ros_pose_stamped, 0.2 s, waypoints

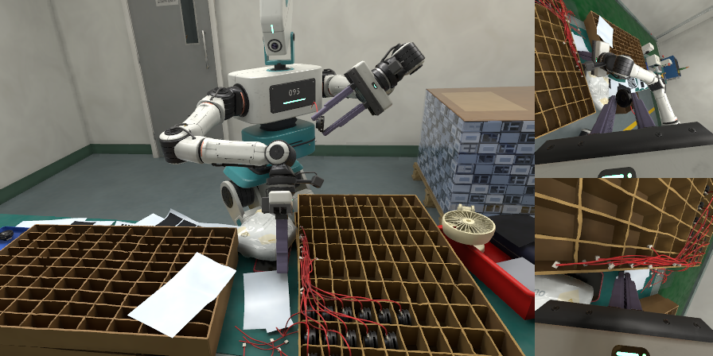R 611 -408 51, 42 -34 -84, 66 -53 54, 2. L 493 -185 313, -35 -77 -54, -47 -36 81, 35. Camera 1130 -766 554, -77 49 -41, 56 83 -6
right_pose: {position: {x: 0.6114, y: -0.4083, z: 0.0509}, orientation: {x: 0.865, y: 0.415, z: 0.122, w: 0.255}}
right_gripper: {position: 0.0017}
left_pose: {position: {x: 0.4928, y: -0.1848, z: 0.3129}, orientation: {x: 0.824, y: -0.303, z: -0.035, w: 0.478}}
left_gripper: {position: 0.0353}

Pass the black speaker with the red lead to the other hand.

right_pose: {position: {x: 0.6112, y: -0.4074, z: 0.0507}, orientation: {x: 0.865, y: 0.415, z: 0.122, w: 0.254}}
right_gripper: {position: 0.0157}
left_pose: {position: {x: 0.4928, y: -0.1846, z: 0.3130}, orientation: {x: 0.824, y: -0.303, z: -0.035, w: 0.478}}
left_gripper: {position: 0.0295}
